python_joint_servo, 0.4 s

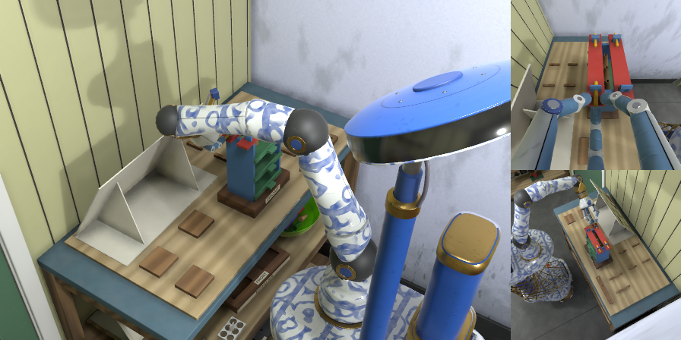R joints -6 18 2 91 -51 84 -129, 514 -131 292, 0 -77 -64, -86 32 -39, 17, tips 0 -16 147, 14 8 146, -14 8 147. Torso joints 499. Base. Camera -246 883 1290, 41 -63 -67, -84 -55 0
arm.servo_j([-0.102, 0.321, 0.041, 1.594, -0.883, 1.459, -2.258])
arm.gripper.move(0.017)
arm.move_thumb(0.000, -0.016, 0.147)
arm.move_index(0.014, 0.008, 0.146)
arm.move_middle(-0.014, 0.008, 0.147)
torso.move(0.499)
base.move(0.000, 0.000, 0.000)

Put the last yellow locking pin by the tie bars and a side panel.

arm.servo_j([-0.089, 0.318, 0.035, 1.600, -0.888, 1.442, -2.267])
arm.gripper.move(0.016)
